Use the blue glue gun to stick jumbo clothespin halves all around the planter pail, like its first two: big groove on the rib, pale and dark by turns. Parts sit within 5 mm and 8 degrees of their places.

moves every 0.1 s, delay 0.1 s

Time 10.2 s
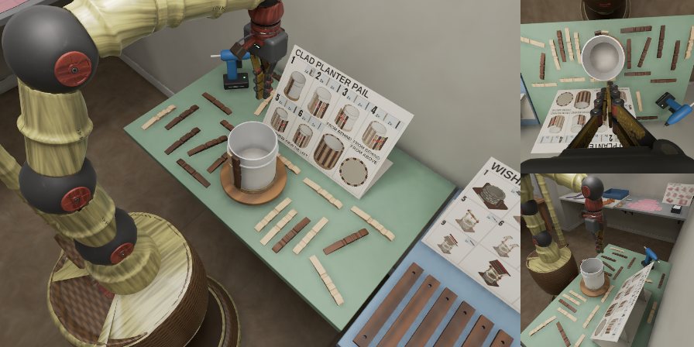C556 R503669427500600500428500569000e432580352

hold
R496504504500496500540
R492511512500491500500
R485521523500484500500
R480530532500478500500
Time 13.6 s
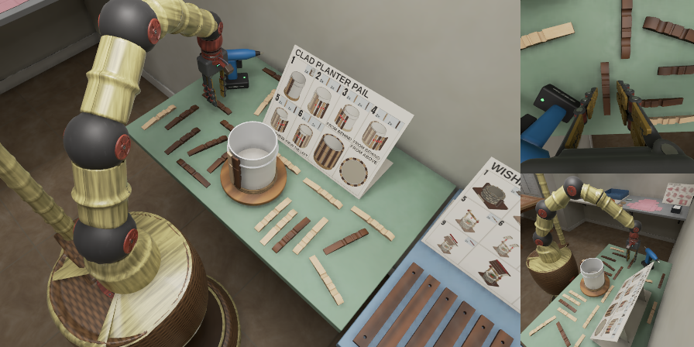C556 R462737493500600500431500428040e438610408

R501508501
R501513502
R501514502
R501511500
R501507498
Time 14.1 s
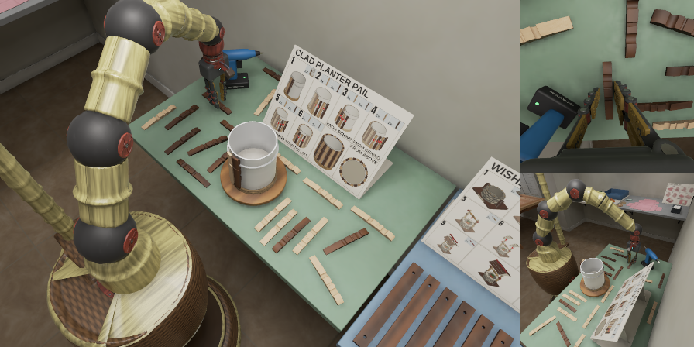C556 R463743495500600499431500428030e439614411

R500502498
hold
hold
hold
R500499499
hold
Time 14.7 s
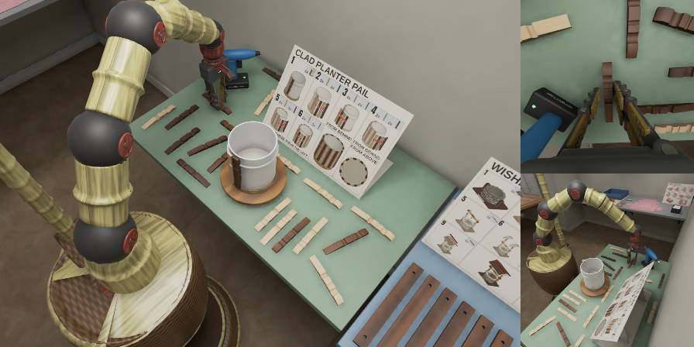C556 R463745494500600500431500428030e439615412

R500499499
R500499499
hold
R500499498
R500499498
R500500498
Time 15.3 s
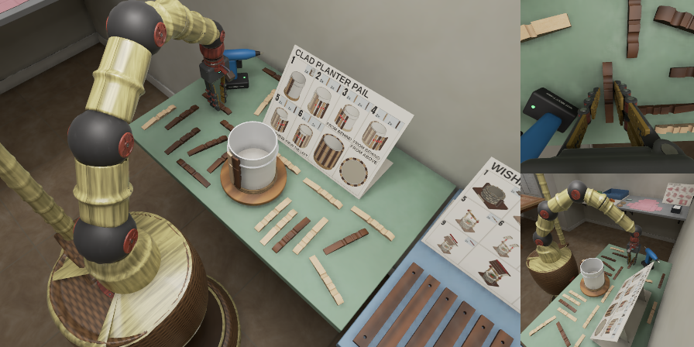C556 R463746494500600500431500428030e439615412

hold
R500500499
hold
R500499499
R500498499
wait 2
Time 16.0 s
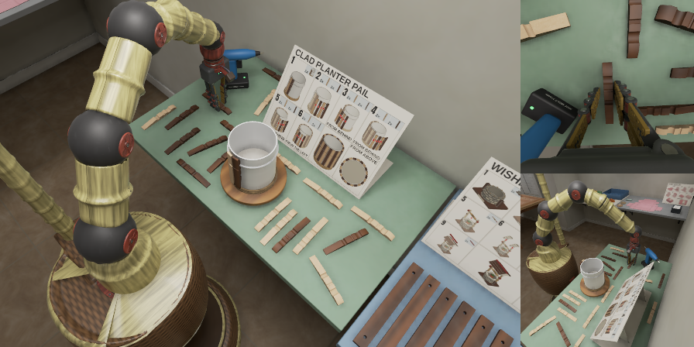C556 R463746494500600500431500428030e439615412

hold
hold
hold
R500498498
R500497498501500500484
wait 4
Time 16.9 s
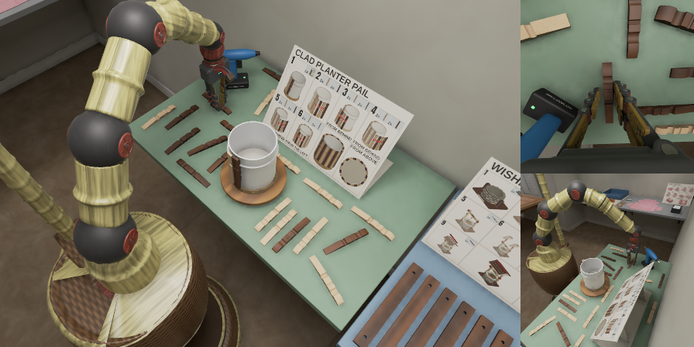C556 R463746494500600501431500428029e439615412

hold
hold
hold
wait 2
R500492499
R500485499500499500500
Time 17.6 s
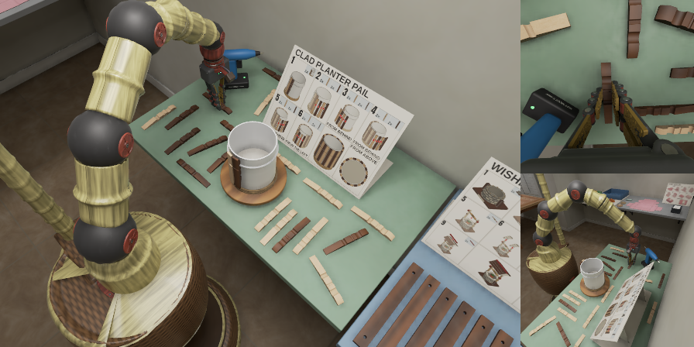C556 R463746494500600500431500428018e439615412

R498476501500495500500
R495473503500490500500
R492474508500484500500
R490480511499478500500
R488484512499474500500
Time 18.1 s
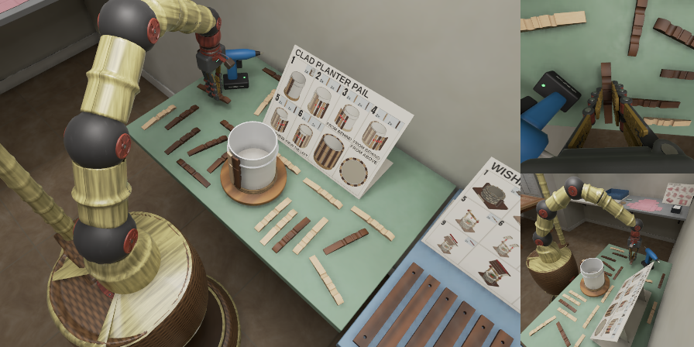C556 R461736496500600501441501419018e437611409

R487485513500473500500
R487485512501473500500
R487486512500473501500
R487490512500473501500
R487495513500473500500
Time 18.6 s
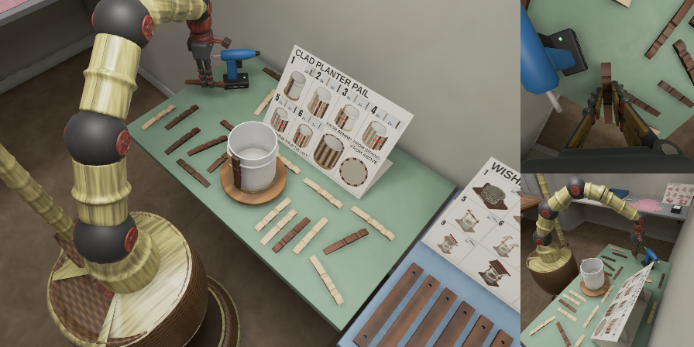C556 R454728504500600500491500400018e434612411

R487502513501473500500
R487507512501473500500
R487511512501473501500
R487511512500473501500
R487512512500473500500
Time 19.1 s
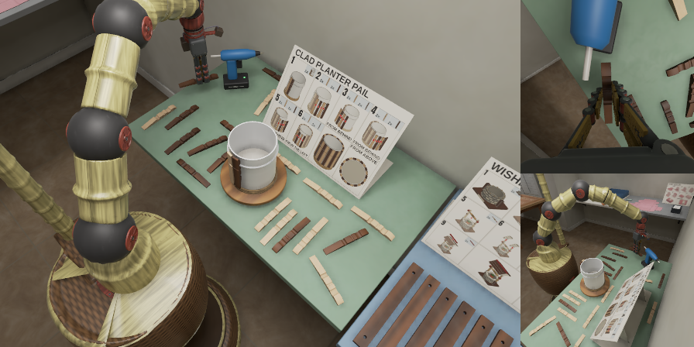C556 R447732511500600500540500408018e431616417

R487512512501474500500
R489515509501479500500
R493518506501484500500
R496519503501491500500
R498518501
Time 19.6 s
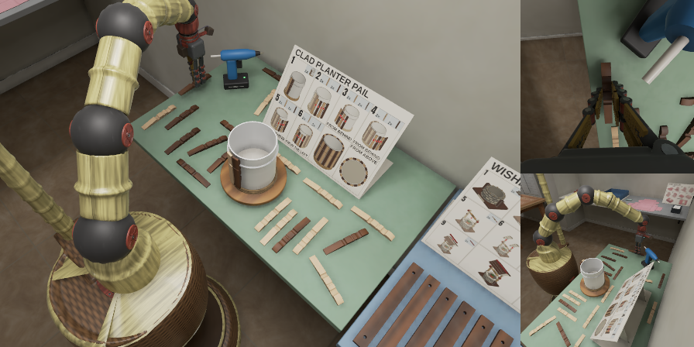C556 R442740517500600500570500428018e429623423

R500511499
R500506498500499500514
hold
R500499498500500500500
hold
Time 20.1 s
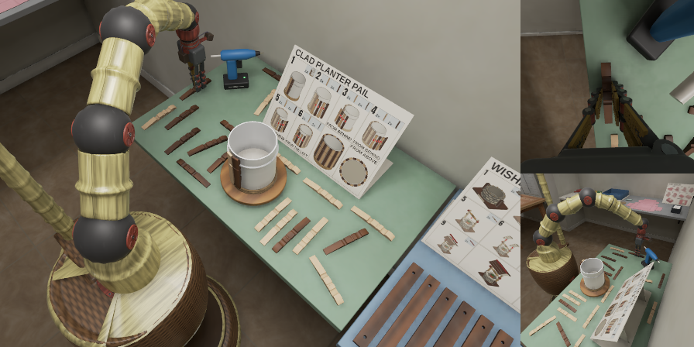C556 R442746517500600500573500431018e429626425

hold
hold
hold
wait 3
R500491499
R500483499500500500538
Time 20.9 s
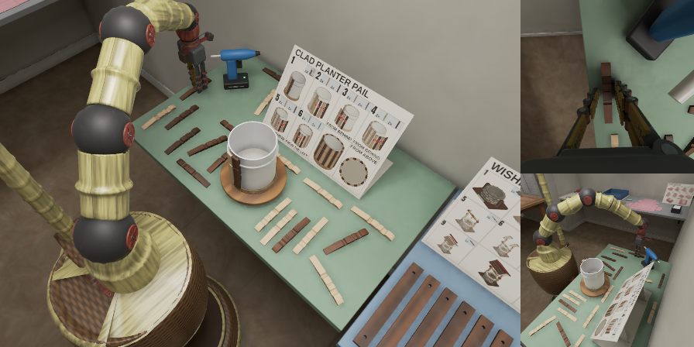C556 R442746517500600500572500431032e429626425

R503468499500502500500
R507457499500505500500
R515447502501509500500
R520444502500512500500
R524442503499514500500
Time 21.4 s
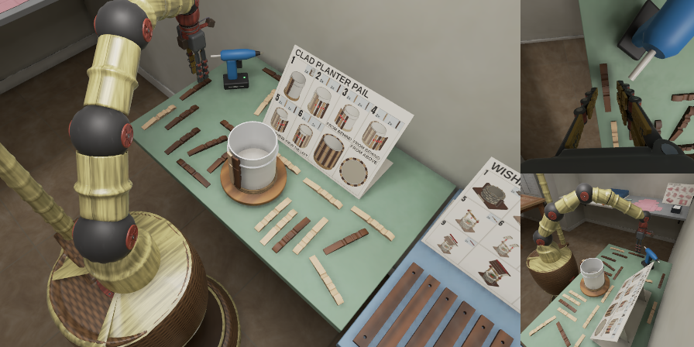C556 R445729518500600501567500426044e430619420

R525442503500515500500
R528448504500517500500
R532456504500520500500
R539474505499524500500
R544491506500526500500
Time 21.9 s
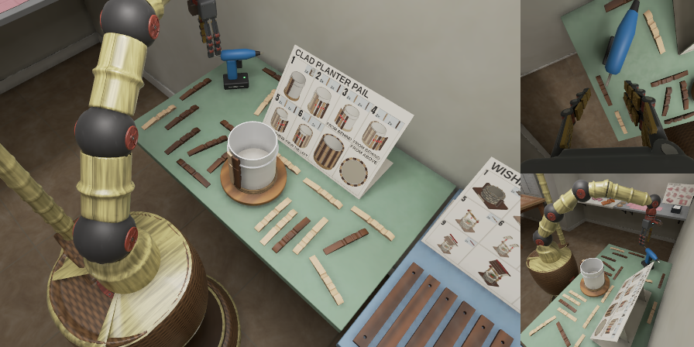C556 R459702520500600501543500410070e435616418

R538502505500522500500
R526503503500516500500
R512501500500508499500
hold
hold
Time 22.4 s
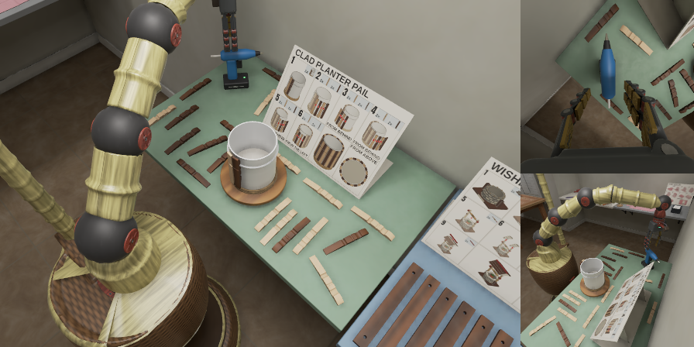C556 R475701523499600500511500401070e444623422

hold
hold
hold
hold
R500499498
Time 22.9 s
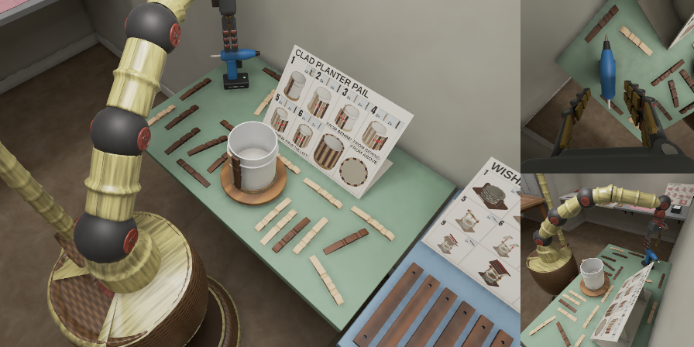C556 R475701523500600500511500401070e443623422

hold
hold
hold
R500503498
R501509498
R501517498
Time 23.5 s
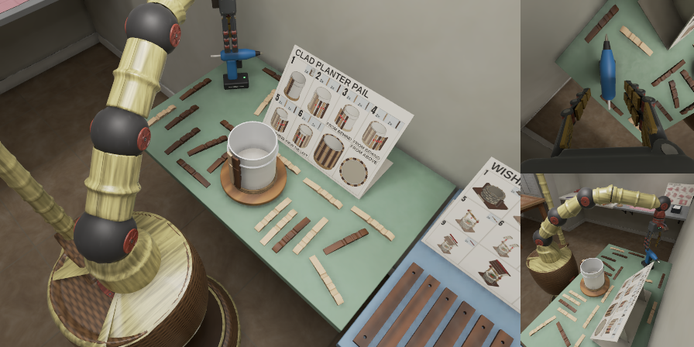C556 R475703523500600500511500401070e443623422

R501521498
R501522498
R501519497
R500514498
R499510498
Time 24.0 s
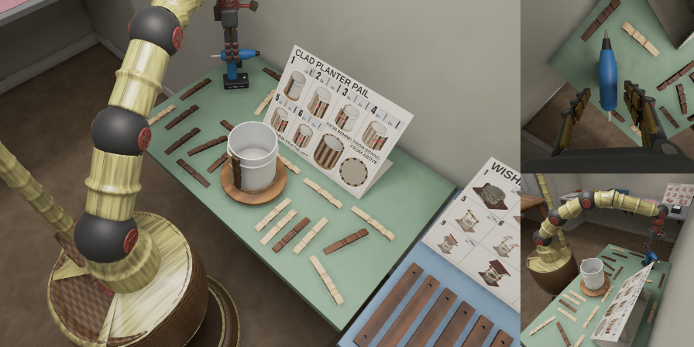C556 R476714523500600500511500401070e444625423

R499505498
hold
hold
R500498498500500501460
hold
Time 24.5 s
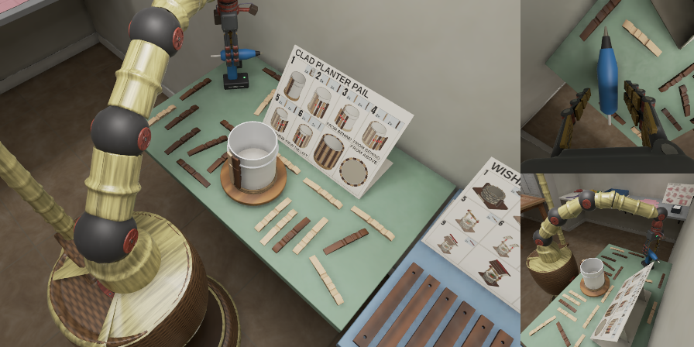C556 R475716523500600500511500401070e444626424

hold
hold
hold
hold
hold
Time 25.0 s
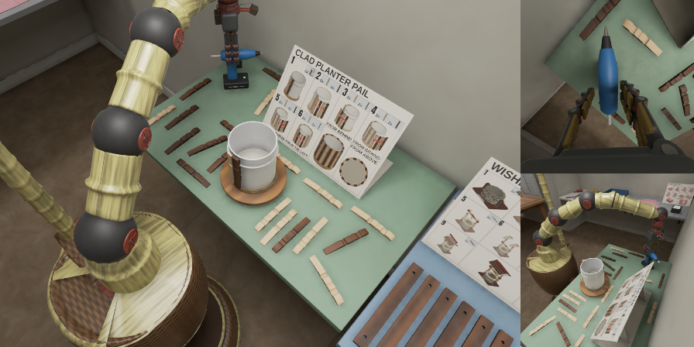C556 R475716523499600500511500401050e444626424

hold
hold
hold
R500498499501500500493
R500498499501500500504
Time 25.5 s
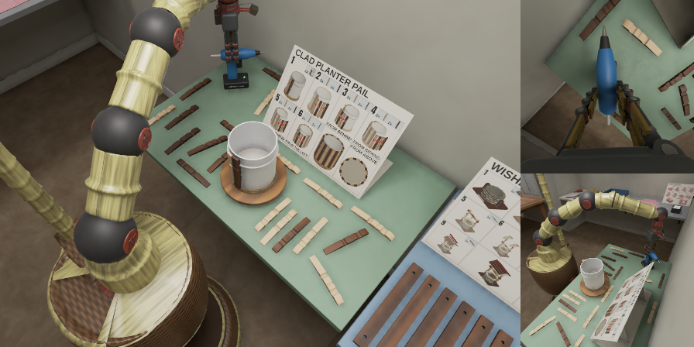C556 R475716523499600500511500401037e444626424

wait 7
R500497498
hold
hold
R500492498
R499487497500499500500
R497480492500496499500
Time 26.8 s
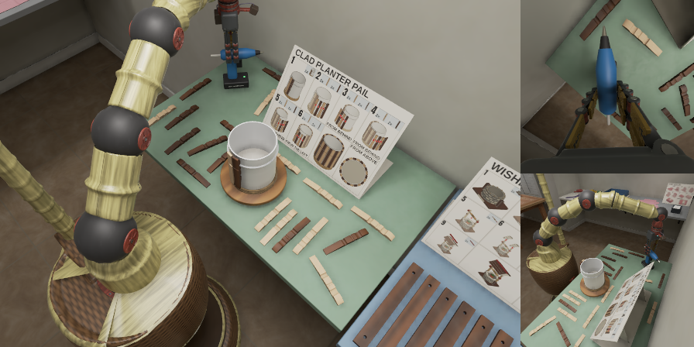C556 R475715523499600500511500401037e444626423

R493478485500492499500
R488481474500484500500
R483488463500478501500
R480494456500474500500
R479495454499472500500
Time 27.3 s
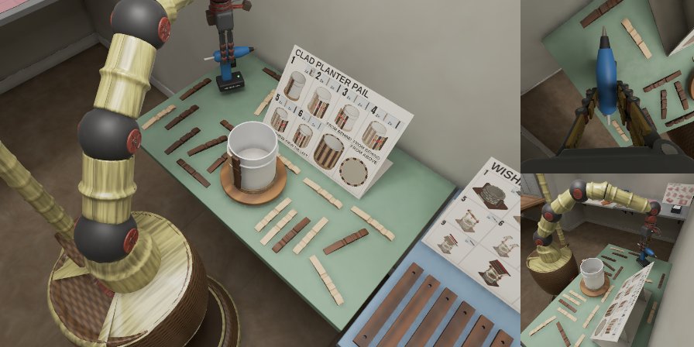C556 R471709513500600501532501405037e441614414

R478497454499471500500
R480499456499472500500
R483503463499477500500
R488507473499483501500
R494512485499491501500
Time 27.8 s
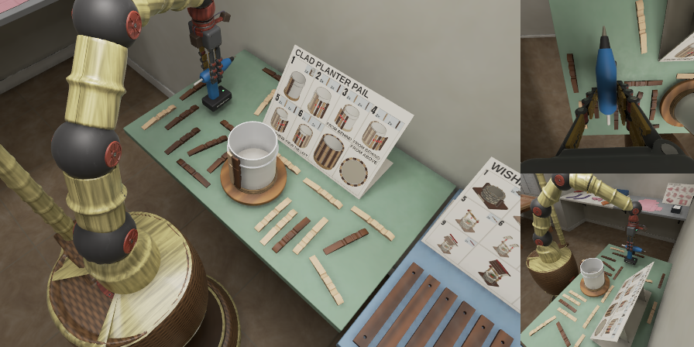C556 R459710490500600501575501434037e434599396

R498513494499497500500
R499509497
R499505498500500500533
hold
hold
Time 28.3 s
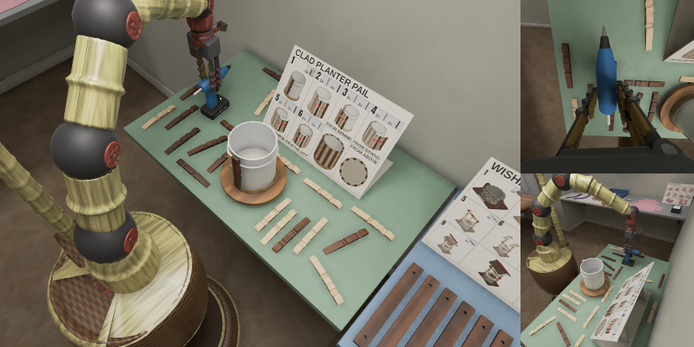C556 R458716487500600500578500438037e433599396

hold
hold
hold
hold
hold
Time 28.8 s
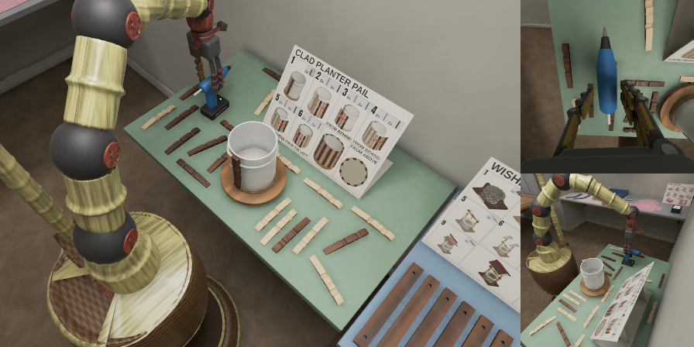C556 R458716487500600500578500438061e433599396

hold
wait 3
R500491499
R501483497500500500460
R504472489500503500460
R507467477500508500460
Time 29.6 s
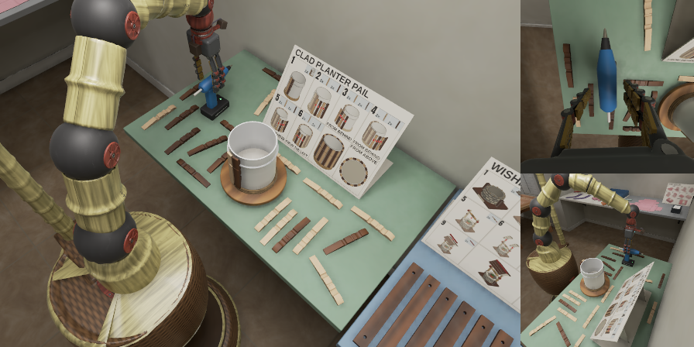C556 R458713487500600500578500438070e433598395

R512466462501513500500
R517470448500518500460
R519473441499520500460
R520475440499521500460
R520476439499522500460
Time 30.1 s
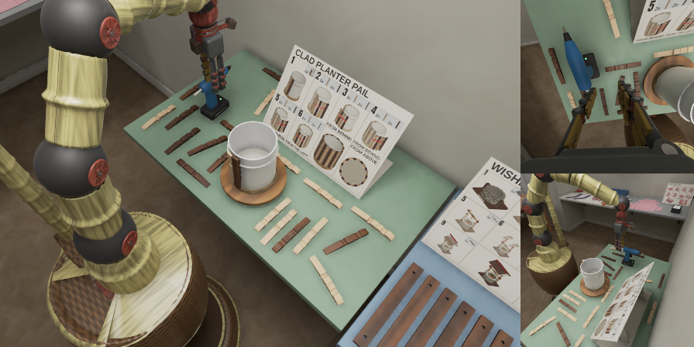C556 R465698467500600501560501420041e431588375

R520477438499522500500
R521482437498522500500
R521489436498523500500
R521496436498523500500
R521501435499523500500
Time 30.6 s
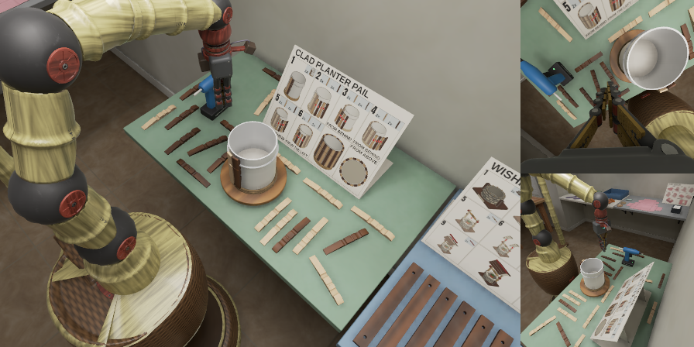C556 R475689438500600501529501404000e425581350

R522503434499523500500
R522504435498523499500
R519507441498521499500
R516511450498518500500
R510516467498513500500
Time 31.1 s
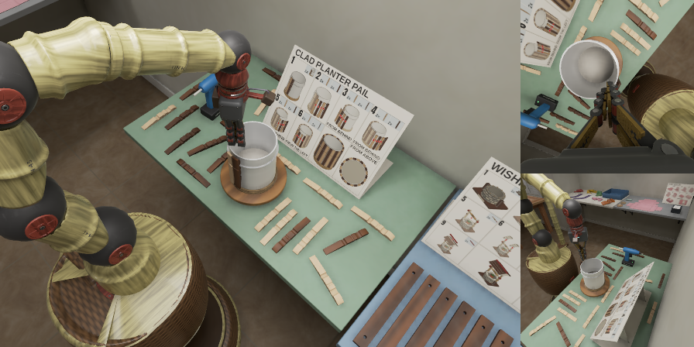C556 R486691402499600502484502401000e416580336

R505520483498508499500
R499519494498506499500
R496514498499507499500
R494506501500508499500
R493501502500509500500
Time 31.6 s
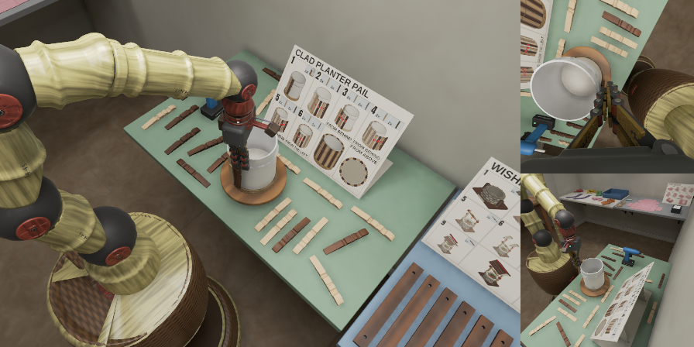C556 R488700394500600500467500406000e417581336

R492499502500511500500
R491499503500514500500
R489498505500516500500
R488498507500518500500
R489499507500519500500
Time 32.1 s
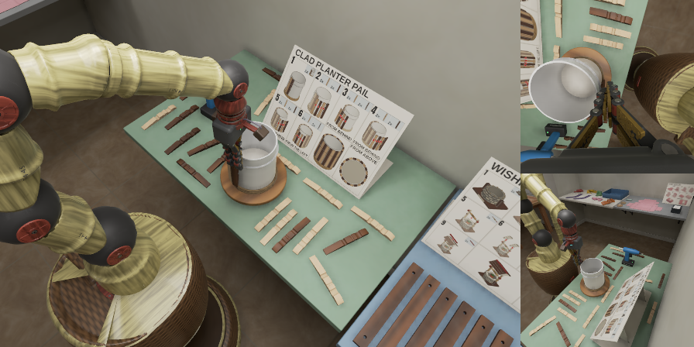C556 R484700396500600500447500415000e415581335

R489499508501518500500
R490499508501518500500
R491498509500519501500
R492498510500519501500
R493498511501518500500
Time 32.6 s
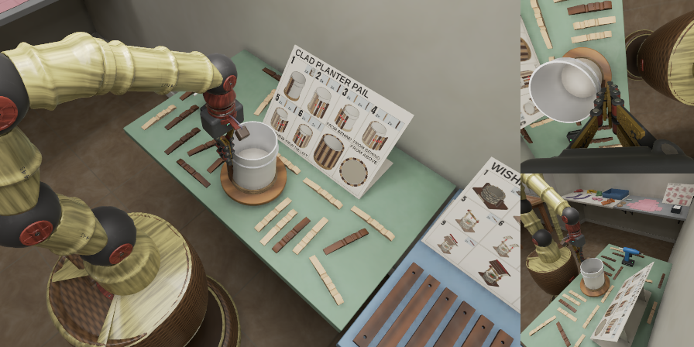C556 R479701400501600500424500435000e415581335

R493499511501518500500
R493499511500519500500
R495499511500519500500
R496499512501519500500
R497498512501519501500
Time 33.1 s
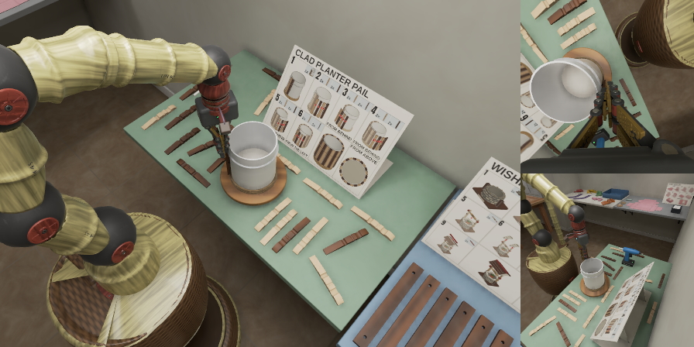C556 R475701407500600500405500468000e417581336

R497498512500518501500
R498498513500518500500
R499499513501518500500
R501499513501518500500
R502499511500518500500
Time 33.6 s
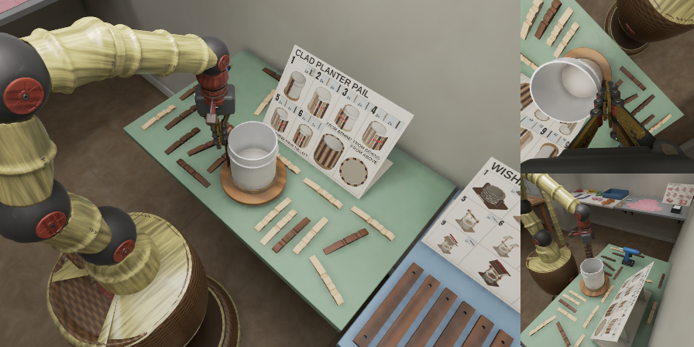C556 R474700414500600500400500502000e420581340

R502498509500516500500
R501498508501512500500
R501498504501508500500
R500498501501504500500
R500496499
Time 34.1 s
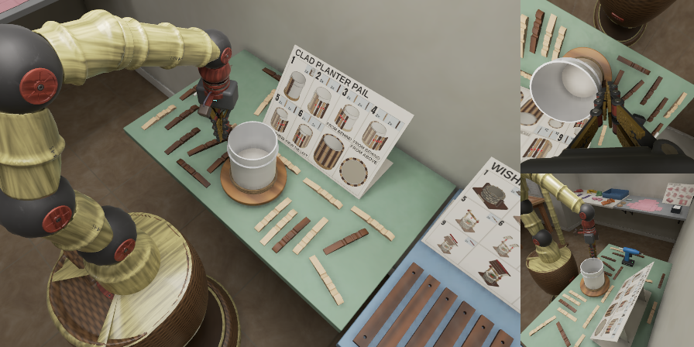C556 R475700420500600500404500527000e422581344

R500493498
R501484497500500500500
R503475498
R512468504
R523466511
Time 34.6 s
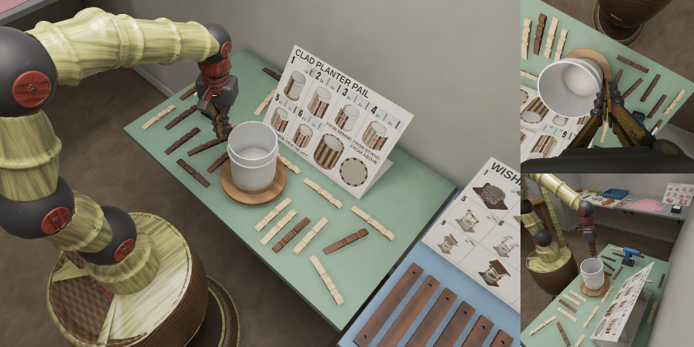C556 R475696419500600500404500528000e421580342

R534467518
R541470522
R542472523
R539473520
R530478515
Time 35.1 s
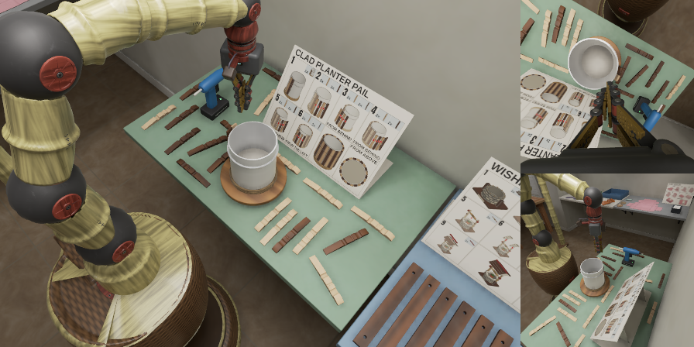C556 R490680428499600500404499528000e429581351

R519486509
R509493503
hold
hold
R500499499
